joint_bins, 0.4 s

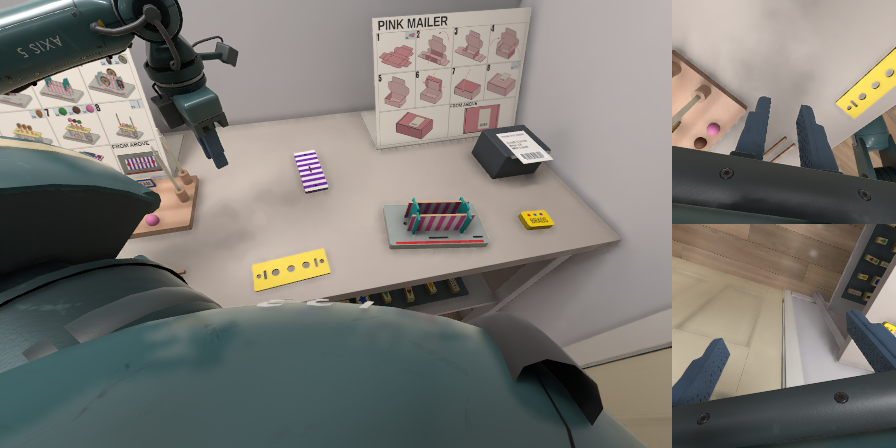R joints 151 70 -117 113 -60 111 -119, 330 -336 1143, 0 0 -100, 30 95 0, 110. L joints 77 95 -67 124 -83 97 12, 312 410 977, 0 -1 -100, -29 -96 1, 26. Torso joints 357. Base. Head 31 53. Camera 93 38 1277, 52 31 -80, 51 -86 0

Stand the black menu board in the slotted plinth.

128 128 128 128 128 128 128 255 143 171 114 105 130 131 20 60 128 128 128 128 128 128
